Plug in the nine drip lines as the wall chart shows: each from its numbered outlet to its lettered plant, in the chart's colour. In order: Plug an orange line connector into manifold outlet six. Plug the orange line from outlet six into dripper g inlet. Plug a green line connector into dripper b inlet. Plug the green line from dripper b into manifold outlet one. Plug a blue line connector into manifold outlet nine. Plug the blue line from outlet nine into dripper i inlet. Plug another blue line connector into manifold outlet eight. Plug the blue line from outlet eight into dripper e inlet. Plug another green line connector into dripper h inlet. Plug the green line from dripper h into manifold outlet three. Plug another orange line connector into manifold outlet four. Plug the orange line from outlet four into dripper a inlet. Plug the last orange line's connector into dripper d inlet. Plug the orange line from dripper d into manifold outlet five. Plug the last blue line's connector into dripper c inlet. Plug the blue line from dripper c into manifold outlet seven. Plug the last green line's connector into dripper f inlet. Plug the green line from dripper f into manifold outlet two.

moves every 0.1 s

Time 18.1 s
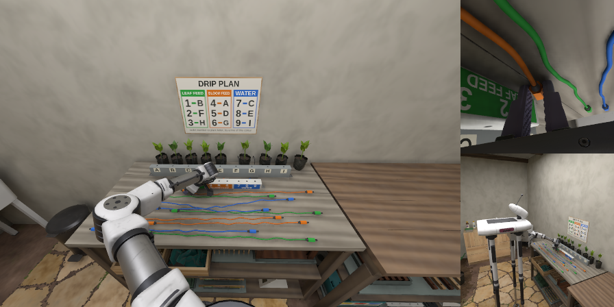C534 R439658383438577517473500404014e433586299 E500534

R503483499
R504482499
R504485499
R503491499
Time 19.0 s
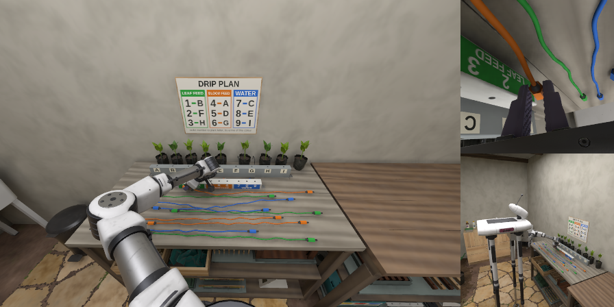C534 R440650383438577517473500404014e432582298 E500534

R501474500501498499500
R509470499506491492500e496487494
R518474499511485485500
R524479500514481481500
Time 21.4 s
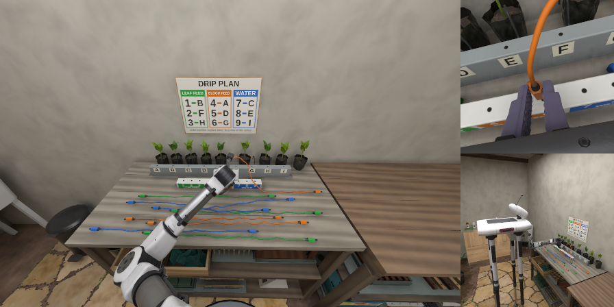C534 R493638395500565576600500501014e437628286 E500534

R500503501
hold
hold
hold
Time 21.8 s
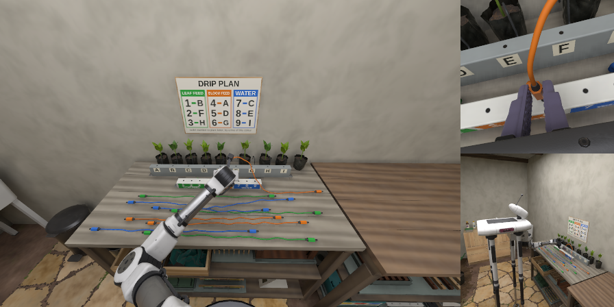C534 R493638395500565576600500500014e437628286 E500534

hold
hold
hold
hold
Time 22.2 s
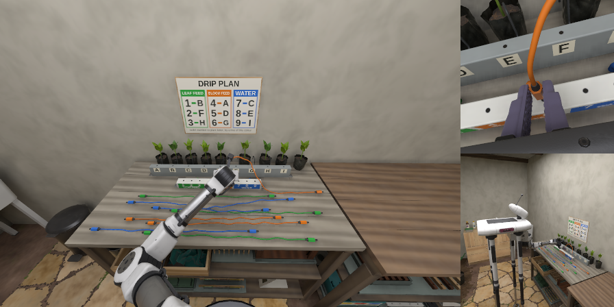C534 R493638395500565576600500500014e437628286 E500534

hold
hold
R501505501
R501509501500500499500
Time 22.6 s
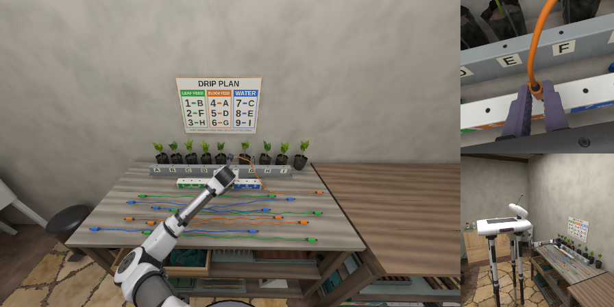C534 R493639395500565576600500500014e437629286 E500534

R501511501
R500510501
R500511501
R500511500
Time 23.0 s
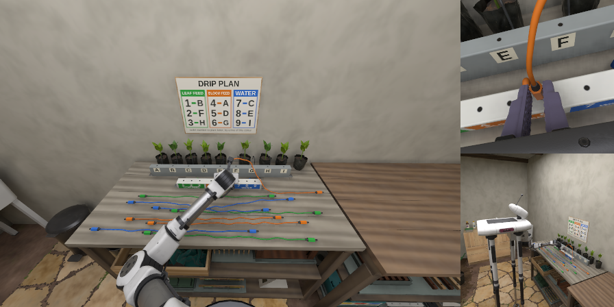C534 R494644395500565576600499500014e438631285 E500534

R500508499
hold
hold
hold
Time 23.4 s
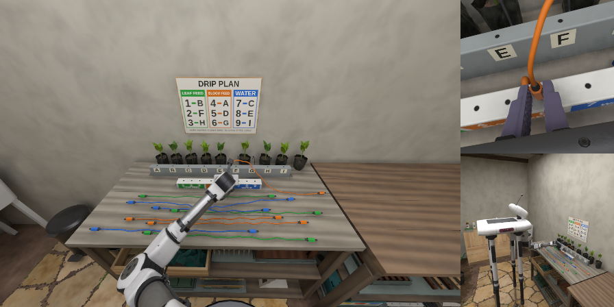C534 R494645395500564577600499500014e439633284 E500534

hold
hold
hold
hold
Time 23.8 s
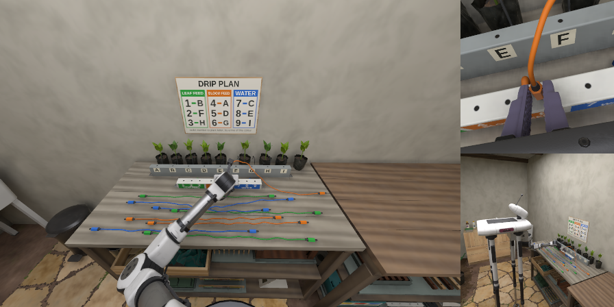C534 R494645395500564577600499500014e439633284 E500534

hold
R500507500
R500511500
R500513500
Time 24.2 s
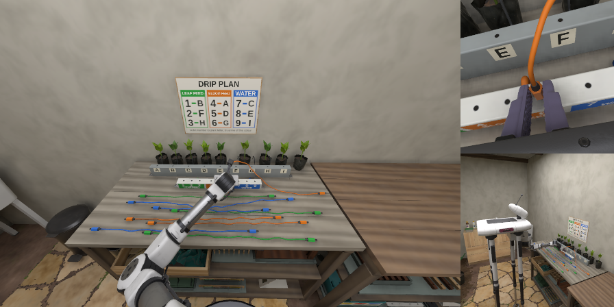C534 R494646396500563577600499500014e439633284 E500534

R500514500
R500512500
R500510500
R500505500
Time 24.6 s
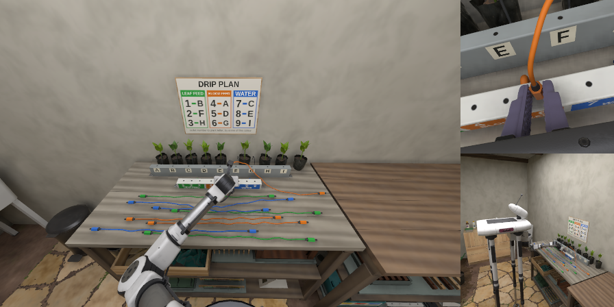C534 R494647396501563578600499500014e439634283 E500534

R500500500e497493504
R500499500
hold
hold
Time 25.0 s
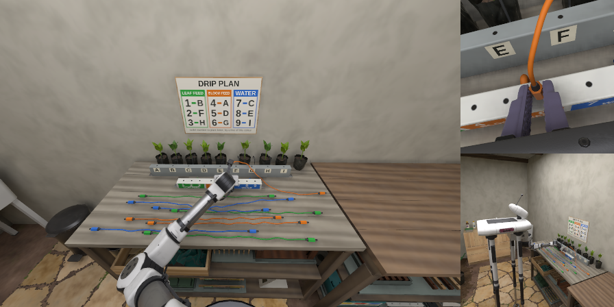C534 R494647395500565576600499500014e439632284 E500534

R500499499
R500499499500500500512
hold
hold
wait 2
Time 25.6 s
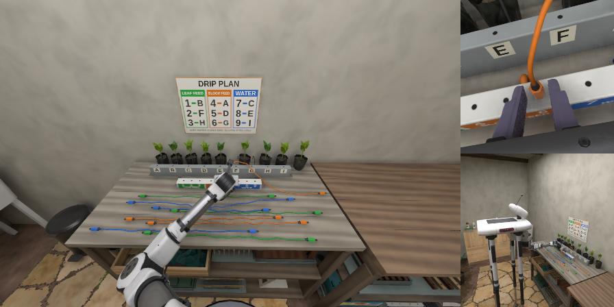C534 R494646395500565576600499500026e439632284 E500534

hold
R500495495
R499488486
R499478474
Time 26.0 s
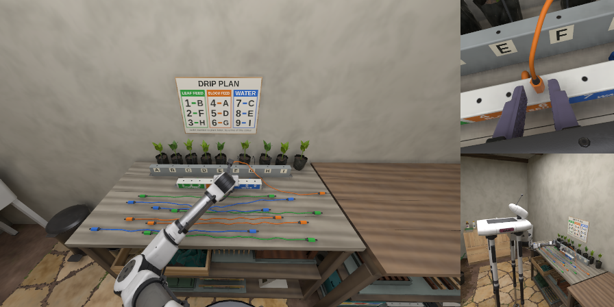C534 R493643391500565576600499500026e437632282 E500534

R499468463e486494487
R499461457e484489488
R499456457e485485492
R499454464e488481499
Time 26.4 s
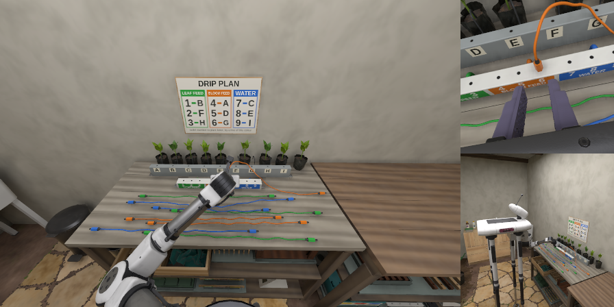C534 R493625373501564576600499500026e432628278 E500534

R499455474e490478506
R500462484e494479510
R500473491e496484509
R500484495
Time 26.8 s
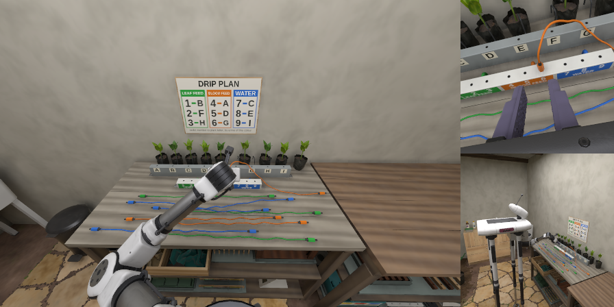C534 R493611367501565576600499500026e429620280 E500534

R500493498
hold
hold
hold
Re492486497
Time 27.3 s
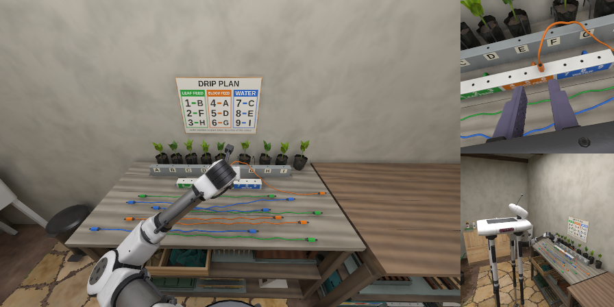C534 R493610367501565576600498500026e428619281 E500534

Re485471495
R500500500e482464493
Re485464493
Re487463493
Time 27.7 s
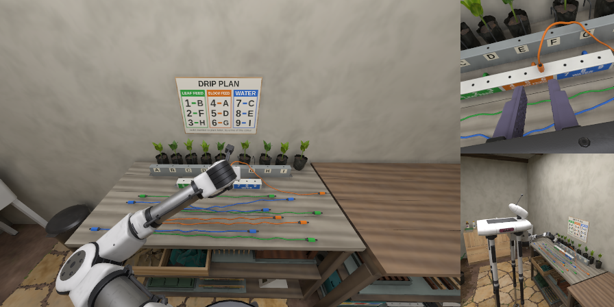C534 R493610367500565576600499501026e422605279 E500534

Re490462494
Re492464494
hold
Re498491498
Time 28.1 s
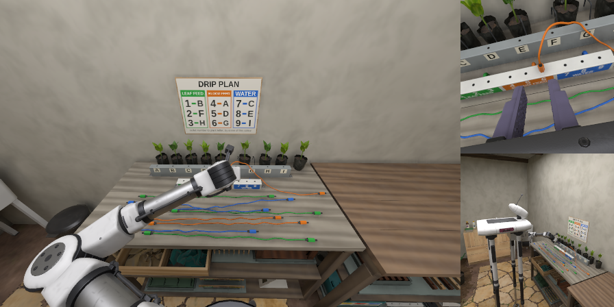C534 R493610367500565576600499501026e418592276 E500534

hold
R500500500
hold
R500499500
R500490500
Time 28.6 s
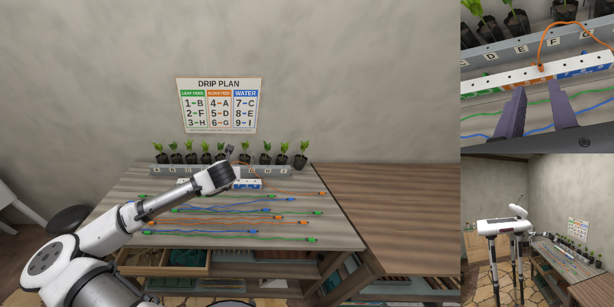C534 R493609367501565576600499500026e418591276 E500534

R502479500498499499500
R521485504493494493500
R544500509487488487500e532489555
R556514511482484483500e541495561
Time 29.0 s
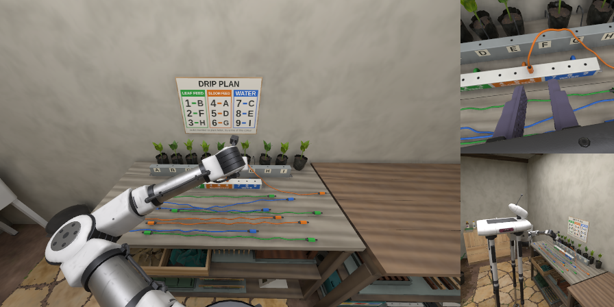C534 R503604369501572569599489510026e425586289 E500534

R556519510480482482500e544504555
R553521508480482481500e545512546
R552521507480482481500e543517538
R551519508480482481500e541518531
